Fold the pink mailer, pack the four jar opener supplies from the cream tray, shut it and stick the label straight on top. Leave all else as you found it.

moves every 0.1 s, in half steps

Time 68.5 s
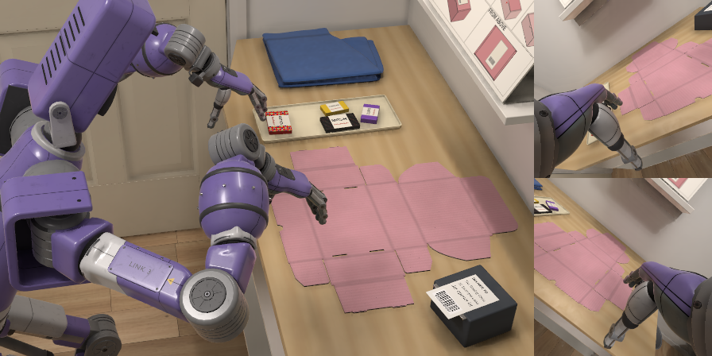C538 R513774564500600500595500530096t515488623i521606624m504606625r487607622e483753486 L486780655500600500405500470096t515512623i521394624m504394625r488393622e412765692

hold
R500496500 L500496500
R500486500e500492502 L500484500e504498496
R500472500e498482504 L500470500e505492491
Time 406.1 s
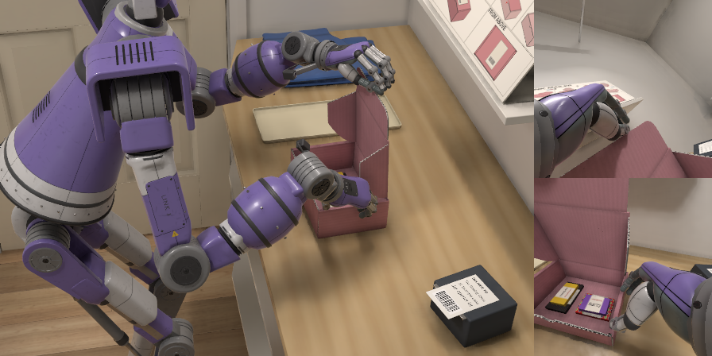C538 R544799605489588546599504516056t515511625i521581625m504583625r488583622e464786546 L560745632567546442466589530000t515459623i521443626m504444625r488443621e462782686

Ri500501500 L465526492489500489500t501505501
L467536492491502491500
Rt493503499 L469544491493502495500t500511503
L477554491500504500500t500515504
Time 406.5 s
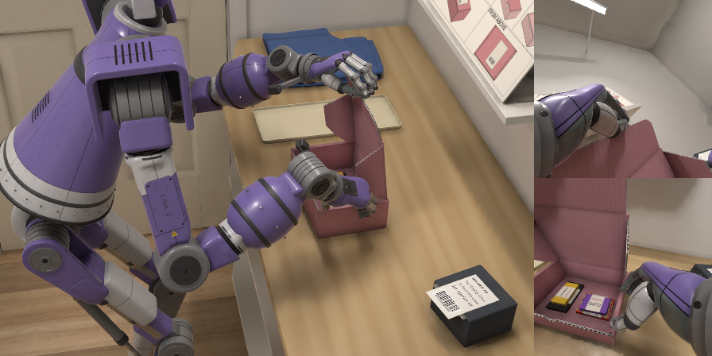C538 R543799605489588546599504517055t515512625i521582625m504583625r488583622e464786546 L553748631570538439472593525000t516450620i521441626m504444625r488443621e451786686

L487562491505506506500t499521506
L499568494509508511500t499525507
L504556496510506513500t499522505i500502499
Rt494503500 L504534498507504509500t498516503
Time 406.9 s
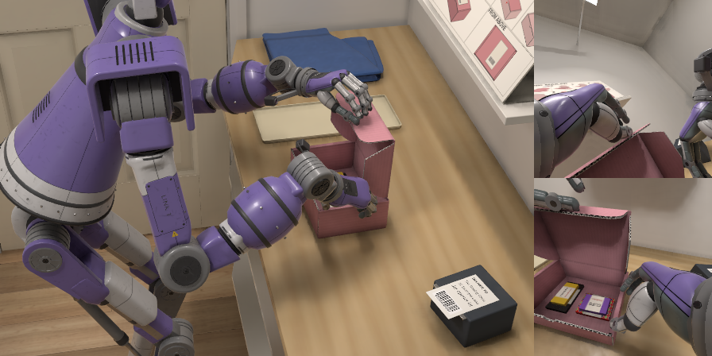C538 R543799605489588546599504516056t515511624i521581625m504583625r488583622e464786546 L550761630564546438467589532009t517468625i521444625m504443625r488443621e447786688

Lt497511502
Lt496507501
Lt496504501
Ri500502500 Lt496502500
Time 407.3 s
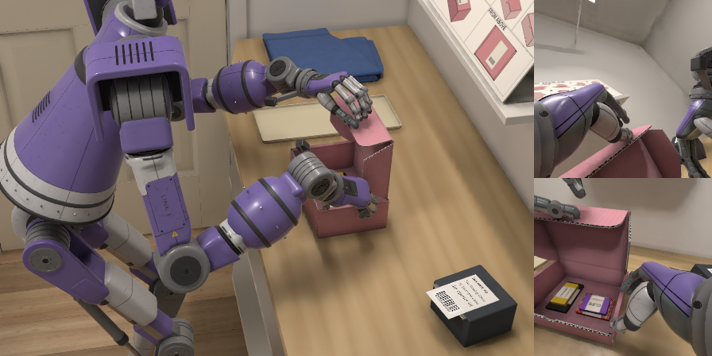C538 R543799605489588546599504516056t515511624i521582625m504583625r488583622e464786546 L550761630563547438466588532012t516470626i521444625m504443625r488443621e448786688

Rt494503500 L504504504499498506500t496504500i500497500m500498500r500498500
L509500505494496517500t497504499
L513496507491494527500t497506499i500496500m500496500r500496500
L515496508489494531500i500497500
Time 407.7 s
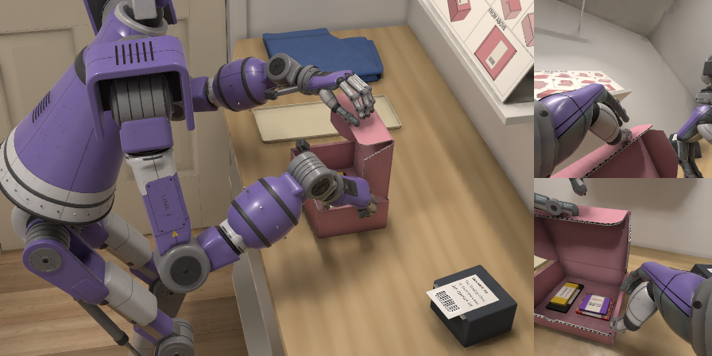C538 R544799605489588546599504516057t515511624i521583625m504583625r488583622e464786546 L551761630559551438456585528014t515469625i521441625m504441625r487440621e449786688

L515498510490492533500t498507500i500496500m500495500r500495500
L517498512490492533500t498507500i500496500
L517498512488492534500t498510500i500495500m500495500r500495500
Ri500500501 L517500512488492534500e523496489
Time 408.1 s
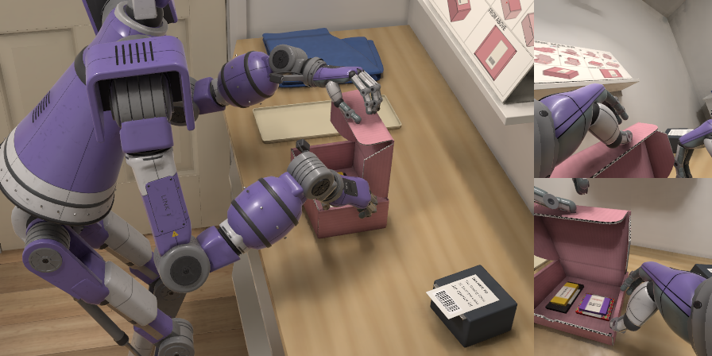C538 R544799605489588546599504516057t515511624i521583625m504583625r488583622e464786546 L554760633547560435432572517023t515473624i521435625m504435625r487434621e453786684

L517502510490492533500t497511501i500495500m500495500r500495500e524492501
Ri500499500 L517502512490492533500t497510501e527490505
Rt494503500 L517504512490494533500t496512501i500495500m500495500r500495500e527490507
L517504512488494534500r500497500e527488509
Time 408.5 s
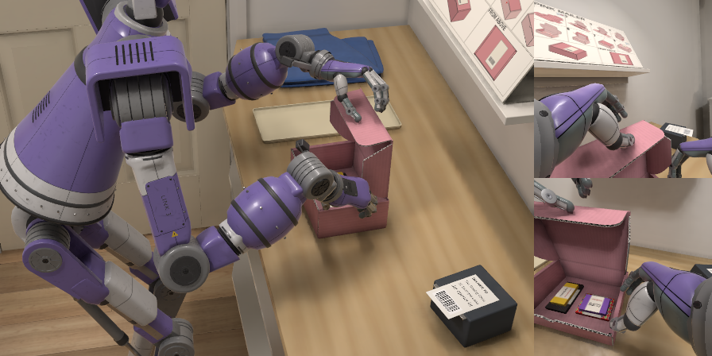C538 R544799605489588546599503516056t515511624i521582626m504583625r488583622e464786546 L556760635537564433418556509034t516479624i521430625m504430625r487430621e458784684

L517506512487496532500t496510500i500496500m500496500r500496500e528486515
L516508514485500530500t495508499
L514508515483504530500t495508499i500496500m500496500r500496500
L514508513483506530500
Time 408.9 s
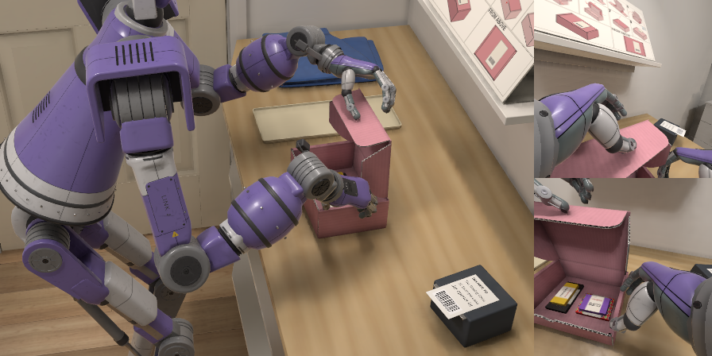C538 R544799605489588546599504516056t515511625i521582626m504583625r488583622e464786546 L558761637522563426407536503046t516487624i521426625m504426625r487425622e464781687

L515510512483506530500t495506499i500496500m500496500r500496500
L515512512483506530500t495504500
Rt494503499 L514512513481506530500t495504500i500496500m500496500r500496500
L514512513481506530500t494502500
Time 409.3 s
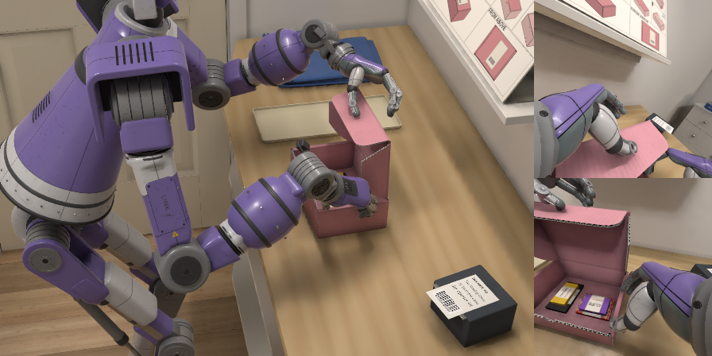C538 R544799605489588546599504516056t515511624i521582625m504583625r488583622e464786546 L561762639503554416401512503057t516492624i521421625m504421625r487420622e470778688

L503512510488502519500t498495500i500503500m500503500r500503500
L478514500502496496500t499493500
L453516491513492476500t499493500
L444516486518492468500t498494500
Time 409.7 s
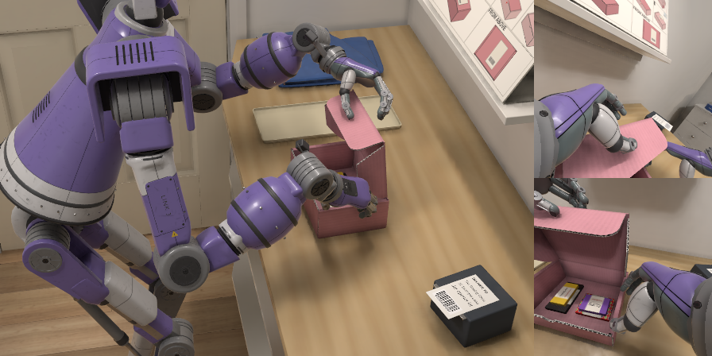C538 R544799605490588546599503516057t515511624i521582625m504583625r488583622e464786546 L556764640506555416401513501048t517487624i521424625m504424625r487424622e465780689

Rt494503500 L446518486518492466500t498495500i500502500m500502500r500502500
L454520487518496464500t497496500
L460522486516502464500t497495500i500503500m500502500r500501500
Rt494503501 L462524486516506464500t498488498i500508499m500504499
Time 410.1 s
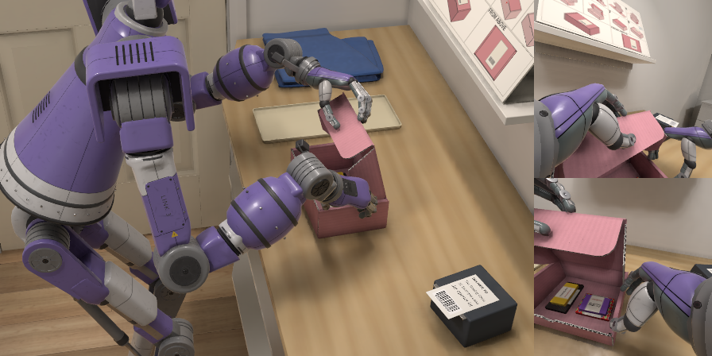C538 R544799605490588546599503516057t515511624i521582625m504583625r488583622e464786546 L545768637525561425408540502038t519479624i521426625m504426625r487425622e450786688

L464526488516508466500t496502500i500499500m500499500
L466530488514508466500t495503500m500499500
L470534487514510464500t494505500i499499500m500501500r500501500
L470540487512512462500t493504501m500501500e453494526
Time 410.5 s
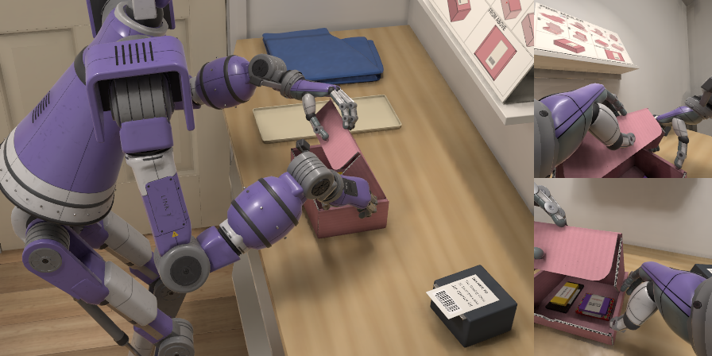C538 R544799605489588546599504516056t515512625i521582625m504583625r488583622e464786546 L539773635535561429420559511038t518478624i521425625m504425625r487425622e438786691

L473548489510514467500t496500500r500504500e459490531
L477550491511512469500t498493500i500504500m500502500r500504500
Rt494502499i500501500 L483550494509510473500t498492499
L487548493507510477500t498493499
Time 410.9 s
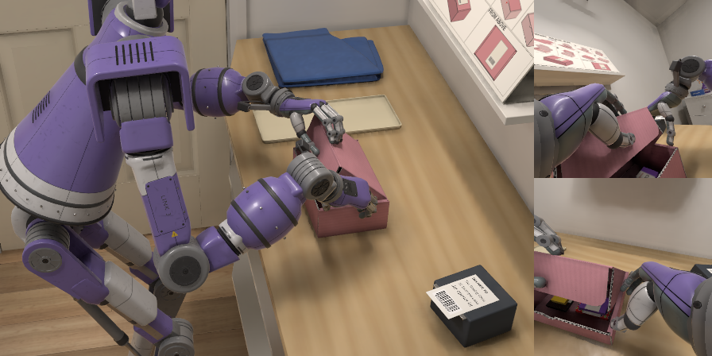C538 R544800605490588546599503516055t514512625i521581625m504583625r488583622e464786546 L533782634543557430439576523037t518478624i521424625m504427625r487430622e431785696

Ri500501500 L491538495506508481500t498492498i499507499m500502499r500502500
L496522496t498491498i499508499r500502500
Rt496502500 Lt498495499i500506500m500501500
Ri500501500 Lt497498500i500504500
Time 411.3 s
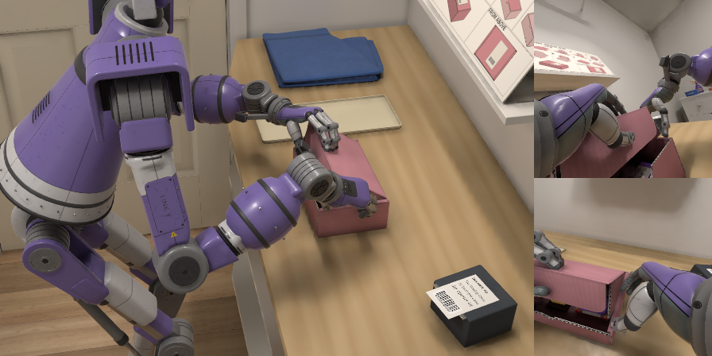C538 R544800605490588546599503516055t514512624i521582625m504583625r488583622e463786546 L532786633544555429444579526033t518475624i521426626m504429625r487432622e428786693

Lt497499500i500503500m500499501
Rt496501500i500502500 L504508500502502498500t497500500m500499500
L500522502503508492500t497501500i500502500
Rt497501500 L496532502505510487500
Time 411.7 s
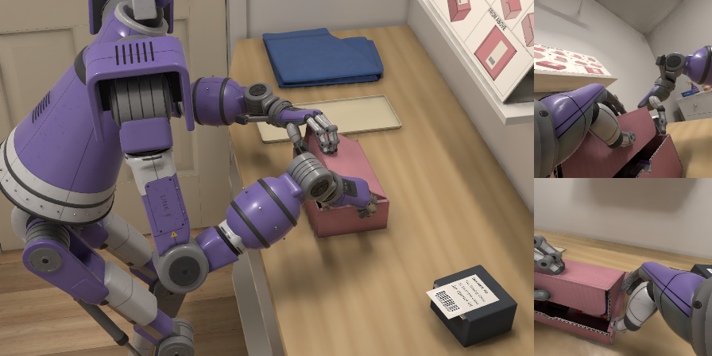C538 R544800605490588546599503516055t514512624i521582625m504583625r488583622e463786546 L531788633543554428448580529034t519476624i521426626m504428625r487432622e429786692

L492536501505508487500r500499500
L490532499505506489500t496505500i500499499m500497500r500493500
L489524495507500495500t496510500i500494499m500492500r500488500
Rt497501500 L487516493510496499500t495511500i500494500
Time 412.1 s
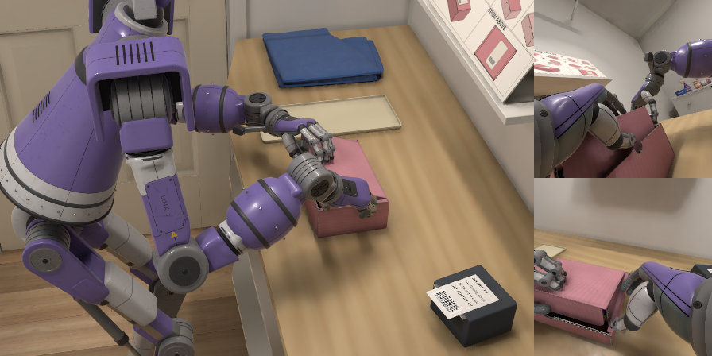C538 R544800605490588546599503516056t514512624i521582625m504583625r488583622e463786546 L528794632545555429453582534045t518482624i521422625m504422625r487423622e427787688

L485514492510496501500t495510500i500494500
Ri500503501 L487512491510496501500t495507500r500498500
Rt498501500 L487514491510494501500t495507500
L485518494510494501500t496510500i500499500m500498500r500498500
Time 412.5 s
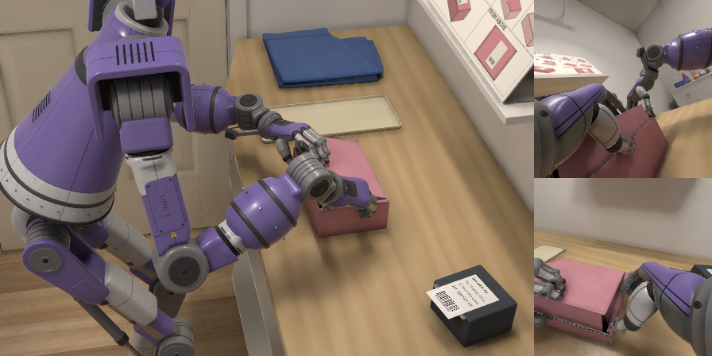C538 R544800605490588546599502516056t514511624i521581626m504583625r488583622e463786546 L525796631547560435451579537057t514489624i521416625m504419625r487419622e422787690

Rt498501500 L487520493512494501500t497507499r500498500
L489526495516492500500t501500500i500501500
Ri499504500 L492526497518492500500t502496500e487492514
L494524499516494500500i500502501m501500501
